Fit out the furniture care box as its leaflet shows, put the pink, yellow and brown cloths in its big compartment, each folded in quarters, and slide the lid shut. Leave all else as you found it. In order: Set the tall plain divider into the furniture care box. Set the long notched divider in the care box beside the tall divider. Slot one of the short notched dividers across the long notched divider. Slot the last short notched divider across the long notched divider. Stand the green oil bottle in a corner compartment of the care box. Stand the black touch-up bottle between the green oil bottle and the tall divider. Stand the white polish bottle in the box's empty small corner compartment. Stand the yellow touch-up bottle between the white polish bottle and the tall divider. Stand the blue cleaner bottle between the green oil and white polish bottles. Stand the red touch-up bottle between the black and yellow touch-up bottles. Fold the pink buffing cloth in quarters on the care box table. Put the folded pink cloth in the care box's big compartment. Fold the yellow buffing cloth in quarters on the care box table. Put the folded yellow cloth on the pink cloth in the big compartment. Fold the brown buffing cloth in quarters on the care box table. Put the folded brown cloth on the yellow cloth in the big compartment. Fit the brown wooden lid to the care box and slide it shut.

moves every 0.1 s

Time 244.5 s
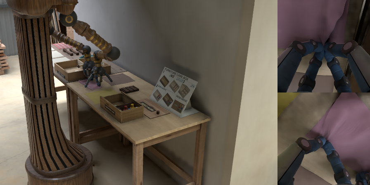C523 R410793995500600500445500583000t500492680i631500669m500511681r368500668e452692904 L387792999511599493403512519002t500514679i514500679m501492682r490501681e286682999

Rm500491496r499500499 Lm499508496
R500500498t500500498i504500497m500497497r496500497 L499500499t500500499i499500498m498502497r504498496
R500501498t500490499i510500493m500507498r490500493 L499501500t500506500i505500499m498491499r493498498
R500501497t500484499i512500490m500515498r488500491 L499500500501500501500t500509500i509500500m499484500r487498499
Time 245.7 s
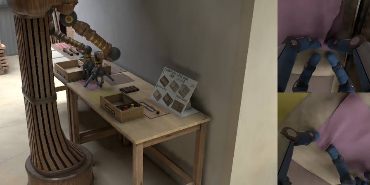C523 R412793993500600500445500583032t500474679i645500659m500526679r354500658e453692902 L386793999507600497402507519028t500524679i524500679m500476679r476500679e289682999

R502500496i501500499 L499499500501500501500
hold
R500498498 L499498498
R498492498 L499492498
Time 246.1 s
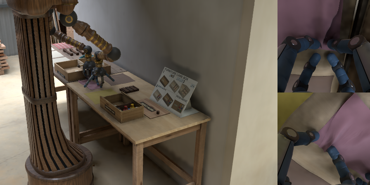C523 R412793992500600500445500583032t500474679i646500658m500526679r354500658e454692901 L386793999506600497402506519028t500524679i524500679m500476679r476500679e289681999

R498485498 L499486497
R499482498 L498483497
R498482498 L498481496
R495480495 L496479496
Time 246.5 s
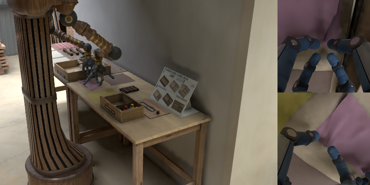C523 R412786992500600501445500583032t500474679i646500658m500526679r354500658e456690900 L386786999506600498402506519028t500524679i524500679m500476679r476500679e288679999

R491478493 L492478494
R490477493e506493502 L490477493
R490478493 L490478493
R494487495 L494486495
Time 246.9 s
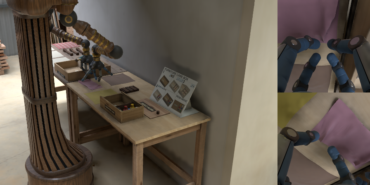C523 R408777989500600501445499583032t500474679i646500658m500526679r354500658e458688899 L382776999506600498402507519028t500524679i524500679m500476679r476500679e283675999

R498496498
hold
hold
R498499500t500498500m500502500 L496486501
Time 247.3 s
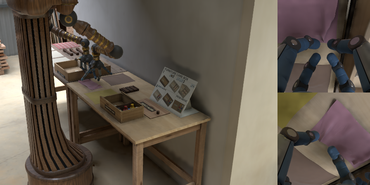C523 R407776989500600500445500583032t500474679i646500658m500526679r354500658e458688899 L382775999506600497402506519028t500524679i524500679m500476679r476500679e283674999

R496499500t500492500m500508500 L492472503
R495499501t500493500 L490467504
R494499502 L490469505501501501500
R490501507 L488476507501507501500e495475511
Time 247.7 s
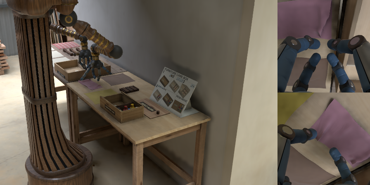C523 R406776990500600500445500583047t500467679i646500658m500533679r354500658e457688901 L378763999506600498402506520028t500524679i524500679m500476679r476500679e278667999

R486504512 L486483510501514501500
R483505515 L485486512501517501500
R482505515 L484486512500518501500
R483504515 L484486511501518501500
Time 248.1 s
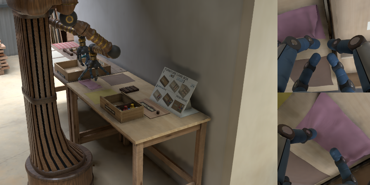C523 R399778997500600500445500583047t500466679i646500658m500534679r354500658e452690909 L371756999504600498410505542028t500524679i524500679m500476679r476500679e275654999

R483504515 L484486510501517502500
R482505514e488500521 L484486510501517502500
R483505513 L484486511501517501500
R488509510 L484486511501517501500
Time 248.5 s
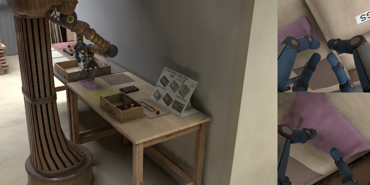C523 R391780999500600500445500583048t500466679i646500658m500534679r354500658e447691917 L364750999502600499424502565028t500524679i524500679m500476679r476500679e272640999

R493514506 L484485511501517501500
R495516504 L484485511501517501500
R496515503500499500500 L486487510501516501500
R498513501 L491492506501509501500
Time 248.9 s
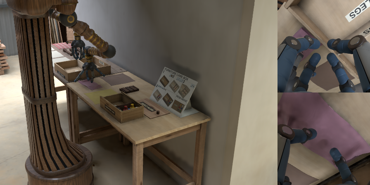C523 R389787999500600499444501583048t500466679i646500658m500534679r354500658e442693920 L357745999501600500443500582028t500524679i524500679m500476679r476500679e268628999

R499510500
R499508499
R500507498 L500499498500500500500
R500504498
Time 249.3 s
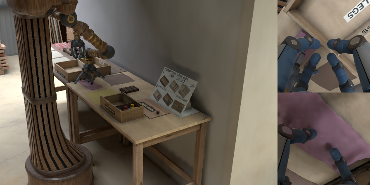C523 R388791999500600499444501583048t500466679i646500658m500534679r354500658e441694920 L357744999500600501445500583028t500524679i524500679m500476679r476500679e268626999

R500501499
hold
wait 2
R499501498
R497503497
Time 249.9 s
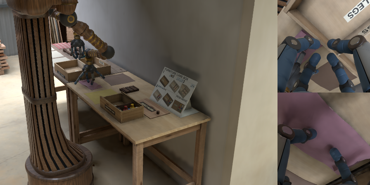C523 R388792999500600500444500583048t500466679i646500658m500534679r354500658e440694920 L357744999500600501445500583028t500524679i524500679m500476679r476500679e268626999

hold
R499499498
hold
R500500499
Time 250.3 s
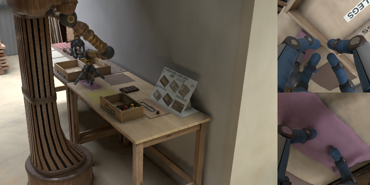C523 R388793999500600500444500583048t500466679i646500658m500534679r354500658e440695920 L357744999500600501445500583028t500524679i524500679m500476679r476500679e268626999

R500501499
hold
R499500498
R499501498
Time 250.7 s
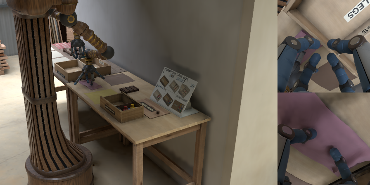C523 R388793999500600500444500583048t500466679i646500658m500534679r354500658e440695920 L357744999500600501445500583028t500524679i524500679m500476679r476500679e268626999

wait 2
R500499499
hold
Rt500503500m500497500
Rt500506500m500494500
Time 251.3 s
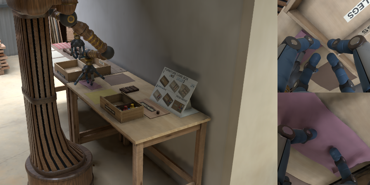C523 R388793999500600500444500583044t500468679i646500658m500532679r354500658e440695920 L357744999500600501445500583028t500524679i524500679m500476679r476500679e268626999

R500500498
Rt500506500m500494500
Rt500506500m500494500
R500500499t500506500m500494500
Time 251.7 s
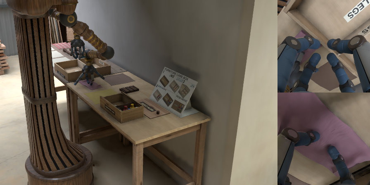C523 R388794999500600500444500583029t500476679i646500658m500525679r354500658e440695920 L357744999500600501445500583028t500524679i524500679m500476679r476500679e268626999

Rt500506499m500494499
Rt500506499m500494499
Rt500505500m500494500
Rt500504500m500495500
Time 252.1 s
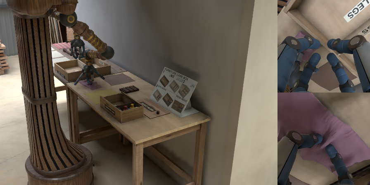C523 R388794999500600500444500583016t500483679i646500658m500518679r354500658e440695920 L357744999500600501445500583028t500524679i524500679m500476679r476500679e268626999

R499500498t500505500m500495500
Rt500505500m500495500
Rt500505500m500495500
R500501499t500505500m500495500
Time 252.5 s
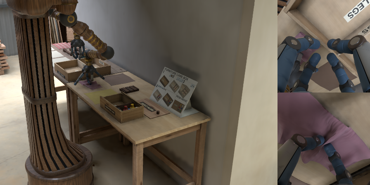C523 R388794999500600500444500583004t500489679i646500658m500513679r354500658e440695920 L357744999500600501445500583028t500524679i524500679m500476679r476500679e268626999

Rt500505500m500494500
Rt500505500m500494500
R500500498t500506500m500499499
Rt500506497i499500501m500493496
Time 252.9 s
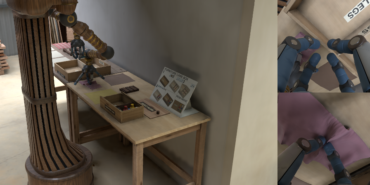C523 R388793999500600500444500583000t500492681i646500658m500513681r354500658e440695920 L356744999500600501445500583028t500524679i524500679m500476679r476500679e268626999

Rt500509495i495500504m500486493r504500503
Rt500509495i493500506r508500507
Rt500509495i492500506m500485493r508500506
R500500498i492500506r508500506
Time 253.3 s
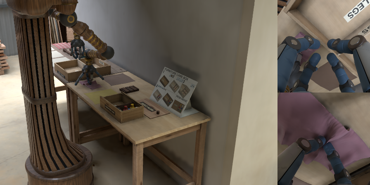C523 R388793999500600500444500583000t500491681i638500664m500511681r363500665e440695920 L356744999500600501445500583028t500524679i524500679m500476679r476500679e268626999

Ri492500506r508500506
R500501499i492500505r508500505
Ri492500505r508500505
Ri492500505r508500505
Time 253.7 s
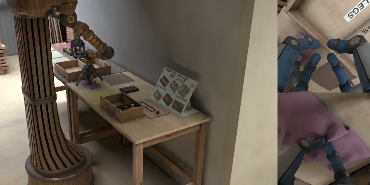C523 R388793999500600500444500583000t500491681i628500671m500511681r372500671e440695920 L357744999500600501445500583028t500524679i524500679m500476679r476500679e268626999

Ri492500505r508500505
Ri492500505r507500504
hold
Ri497500501
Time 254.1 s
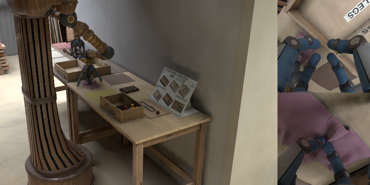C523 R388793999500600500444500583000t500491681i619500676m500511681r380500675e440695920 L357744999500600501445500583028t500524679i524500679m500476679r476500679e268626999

Ri499500500r502500501
hold
R500500498i498500501
Ri497500501r501500500
R500501499
Rr501500500
Rr503500501
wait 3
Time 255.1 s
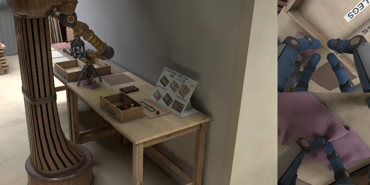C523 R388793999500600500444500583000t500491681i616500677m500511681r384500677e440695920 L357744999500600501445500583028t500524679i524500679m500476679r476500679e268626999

R500495499
R500490498
R500487498
R500485499
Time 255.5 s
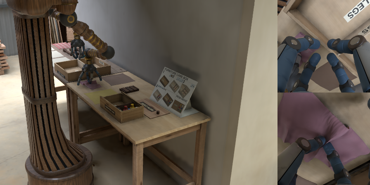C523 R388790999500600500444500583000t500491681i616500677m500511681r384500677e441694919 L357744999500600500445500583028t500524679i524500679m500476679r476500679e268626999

R500483499
R499483499
R499483499
R500485499
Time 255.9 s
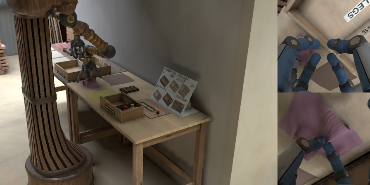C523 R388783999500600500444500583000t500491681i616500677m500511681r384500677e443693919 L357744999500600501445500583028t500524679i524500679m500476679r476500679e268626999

R500491499
hold
hold
R500499498
R500498498
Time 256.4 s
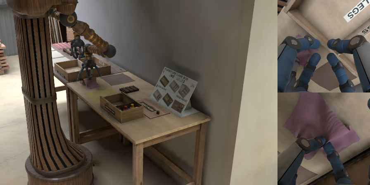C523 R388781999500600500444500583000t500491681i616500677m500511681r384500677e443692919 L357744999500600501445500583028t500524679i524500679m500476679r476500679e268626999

R500494499
R500489499e503494504
R500482498e506492504
R500475497e507491503
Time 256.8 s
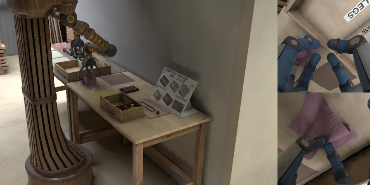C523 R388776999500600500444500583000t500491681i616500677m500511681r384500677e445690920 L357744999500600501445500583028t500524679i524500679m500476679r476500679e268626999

R501468496e508490503
R501464495e510489502
R502466492e510490500
R504468489e510490497
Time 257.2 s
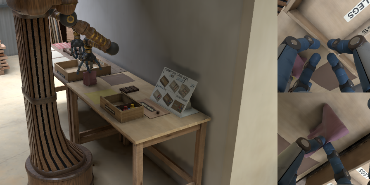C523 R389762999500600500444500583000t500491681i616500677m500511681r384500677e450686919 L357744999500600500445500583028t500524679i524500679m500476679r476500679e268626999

R509470482e513491490
R512472475e516492484
R515475469e518494477
R517477466e518494473
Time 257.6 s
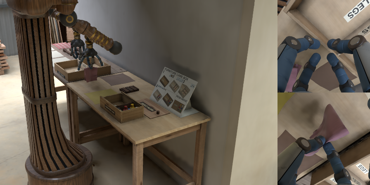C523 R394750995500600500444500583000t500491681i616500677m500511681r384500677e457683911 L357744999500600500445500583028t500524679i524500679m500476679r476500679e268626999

R518482464e517494470
R518487464
R517492466499501499500
R516495467
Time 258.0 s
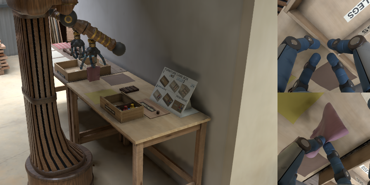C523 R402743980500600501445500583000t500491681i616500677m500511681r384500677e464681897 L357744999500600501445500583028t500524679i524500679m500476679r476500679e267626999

R516497467499500500500
R516497466
R517497465e510492464
R517497464e510490463
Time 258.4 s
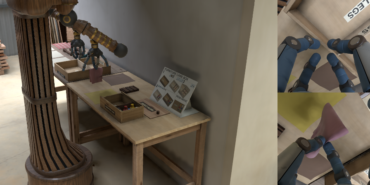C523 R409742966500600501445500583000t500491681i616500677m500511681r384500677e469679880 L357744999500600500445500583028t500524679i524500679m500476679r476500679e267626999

R517497464e508490462
R517497464e506490461
R517497464e504489459
R517498463e503487458
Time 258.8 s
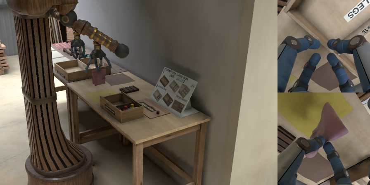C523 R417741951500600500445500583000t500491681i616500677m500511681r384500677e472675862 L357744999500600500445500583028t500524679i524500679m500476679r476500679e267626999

R517498463
R518498463
R518498463
R518499463
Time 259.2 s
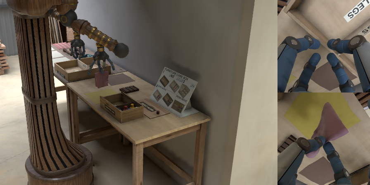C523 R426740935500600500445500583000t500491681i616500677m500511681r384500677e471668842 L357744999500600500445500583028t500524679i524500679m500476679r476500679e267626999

R518499464
R518499464
R518499464
R518499464
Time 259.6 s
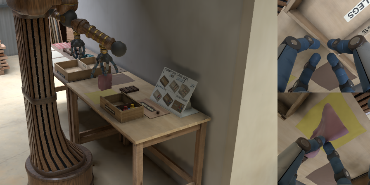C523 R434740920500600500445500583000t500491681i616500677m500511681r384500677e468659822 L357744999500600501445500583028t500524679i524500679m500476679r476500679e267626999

R518500465
R518501465
R519501466
R519502466500501500500
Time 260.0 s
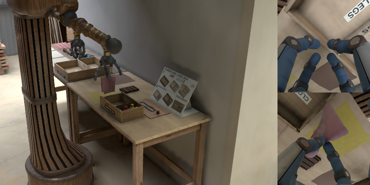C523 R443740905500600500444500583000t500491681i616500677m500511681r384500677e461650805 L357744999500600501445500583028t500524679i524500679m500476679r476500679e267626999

R519503465
R518503466
R515502471
R512502477
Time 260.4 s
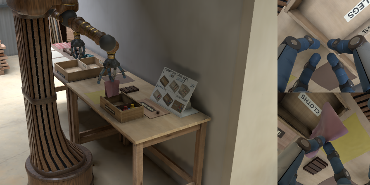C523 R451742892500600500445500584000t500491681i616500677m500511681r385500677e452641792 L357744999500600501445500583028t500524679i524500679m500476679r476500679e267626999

R509502484
R505501490
R502500495
hold
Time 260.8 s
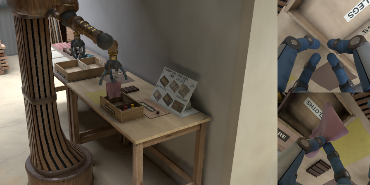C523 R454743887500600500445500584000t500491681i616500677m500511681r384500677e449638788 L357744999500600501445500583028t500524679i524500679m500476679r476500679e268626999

hold
hold
hold
hold
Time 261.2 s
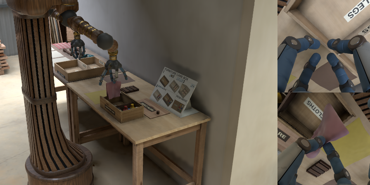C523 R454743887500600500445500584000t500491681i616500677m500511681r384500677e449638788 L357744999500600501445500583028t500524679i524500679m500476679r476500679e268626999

R498500500
hold
R499499500
hold
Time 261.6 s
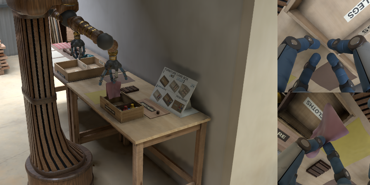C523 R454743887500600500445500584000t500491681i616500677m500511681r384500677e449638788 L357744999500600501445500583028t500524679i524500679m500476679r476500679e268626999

hold
hold
hold
hold
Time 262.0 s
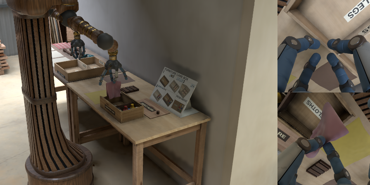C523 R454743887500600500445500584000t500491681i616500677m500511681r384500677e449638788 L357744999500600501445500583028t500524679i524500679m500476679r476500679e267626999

hold
hold
hold
hold
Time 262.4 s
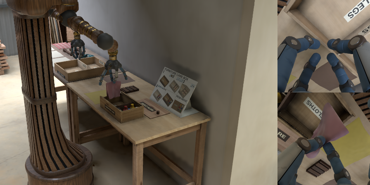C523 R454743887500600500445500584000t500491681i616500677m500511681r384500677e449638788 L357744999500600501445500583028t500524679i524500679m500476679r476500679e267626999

hold
hold
hold
hold
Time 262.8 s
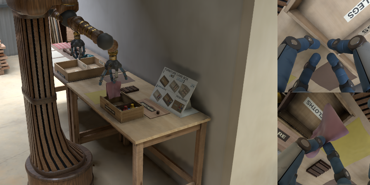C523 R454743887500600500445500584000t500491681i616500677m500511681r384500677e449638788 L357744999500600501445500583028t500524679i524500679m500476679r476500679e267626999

R499502500m500487493r499500500
R498504500t500509495i503500499m500488494r497500499
R498507501t500508496i506500497m500490495r494500497
R498510502i508500496r492500496
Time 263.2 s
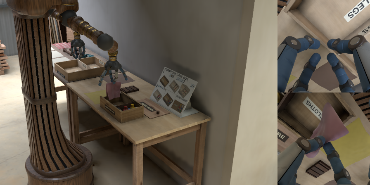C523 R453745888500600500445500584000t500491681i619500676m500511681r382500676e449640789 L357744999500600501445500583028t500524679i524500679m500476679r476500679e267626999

R498514503t500507496i509500495m500491495r491500495
R498517503i509500495r492500495
R498518502i507500496r493500496
R498518502t500507497i506500496m500492496r494500496
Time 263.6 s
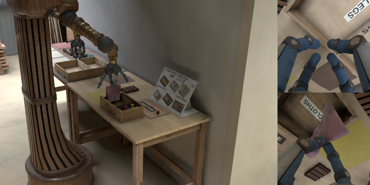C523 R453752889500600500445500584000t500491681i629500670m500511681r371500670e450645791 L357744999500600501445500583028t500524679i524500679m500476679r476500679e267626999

R498518501i505500497r495500497
R499518501
R499518500i503500498r497500498
R500518499
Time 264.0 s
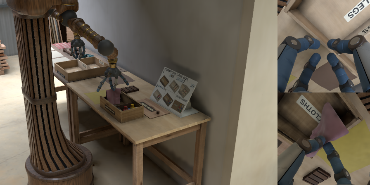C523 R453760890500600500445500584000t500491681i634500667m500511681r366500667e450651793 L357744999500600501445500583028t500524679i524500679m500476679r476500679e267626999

R502516494r498500499
R504515490i501500499
R506512488r499500499
R507509487i501500499
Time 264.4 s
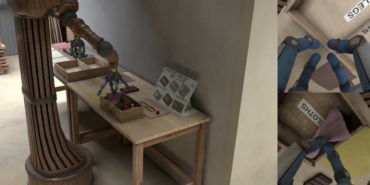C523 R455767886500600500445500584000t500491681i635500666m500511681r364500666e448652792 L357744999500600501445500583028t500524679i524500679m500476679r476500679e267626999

R508508485
R509508484500499500500
R509507484
R509507485
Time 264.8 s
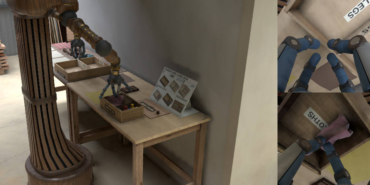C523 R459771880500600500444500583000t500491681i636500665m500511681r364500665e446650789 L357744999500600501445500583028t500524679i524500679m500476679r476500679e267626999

R509507485
R508508485
R507507487
R505505490
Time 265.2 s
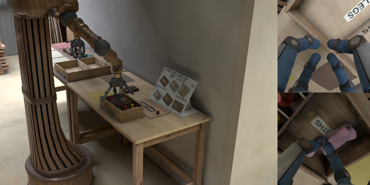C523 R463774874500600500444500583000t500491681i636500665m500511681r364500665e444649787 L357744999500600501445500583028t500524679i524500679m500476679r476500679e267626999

R503503493
R502502495
hold
hold
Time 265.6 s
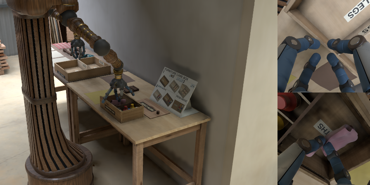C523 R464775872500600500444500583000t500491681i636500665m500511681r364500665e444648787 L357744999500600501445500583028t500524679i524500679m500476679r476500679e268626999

hold
hold
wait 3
R499500499
R500503498
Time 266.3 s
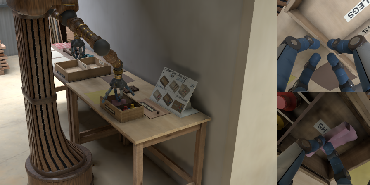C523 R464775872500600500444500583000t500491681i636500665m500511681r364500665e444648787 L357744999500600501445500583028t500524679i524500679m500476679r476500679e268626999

R502507496t500506497i501500500r499500500
R502508495i501500499r499500499
R502508495i501500499m500492496
R501508496r499500499
